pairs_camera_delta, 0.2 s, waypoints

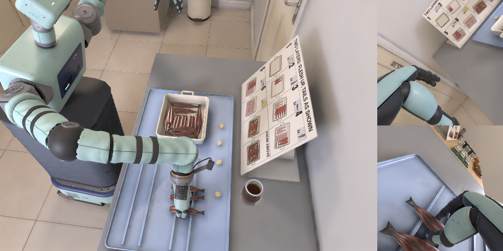R -14 254 814, 1 59 80, -15 80 -59, 12, tips 13 22 105, 13 58 105, 5 36 62. L -84 -467 1084, 0 59 81, -98 -16 12, 81, tips 13 10 103, 18 -89 104, 3 -90 105. Base. Camera 827, 0 -59 -81

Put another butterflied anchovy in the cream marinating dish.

R: position x=-1 y=-1 z=-1 grip=-4 thumb thumb_x=+0 thumb_y=+3 thumb_z=-1 index index_x=+0 index_y=-3 index_z=-1 middle middle_x=+0 middle_y=+0 middle_z=-2 | L: position x=+0 y=+0 z=+0 | base forward=+0 left=+0 turn_left=+0.0
